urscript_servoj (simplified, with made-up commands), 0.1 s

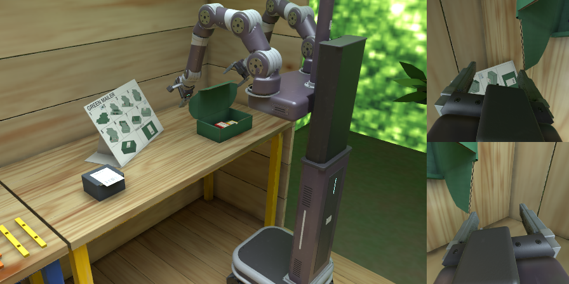R joints 14 45 20 100 -43 -34 -76, 579 -230 211, 68 22 -70, 66 23 72, 93. L joints 4 34 39 90 -31 -31 -79, 577 163 211, 68 -22 -70, -66 22 -72, 93. Torso joints 850. Base. Camera -742 1306 826, 62 -65 -45, -72 -69 1
right: servoj([0.2414, 0.7920, 0.3409, 1.7425, -0.7536, -0.5865, -1.3322])
right: rq_move(3)
left: servoj([0.0634, 0.5922, 0.6894, 1.5651, -0.5325, -0.5358, -1.3753])
left: rq_move(2)
set_torso([0.850])
set_base([0.000, 0.000, 0.0000])

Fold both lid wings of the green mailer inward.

right: servoj([0.2362, 0.7865, 0.3470, 1.7484, -0.7404, -0.5906, -1.3415])
left: servoj([0.0488, 0.5904, 0.6909, 1.5649, -0.5251, -0.5334, -1.3776])
set_base([0.000, 0.000, -0.0002])
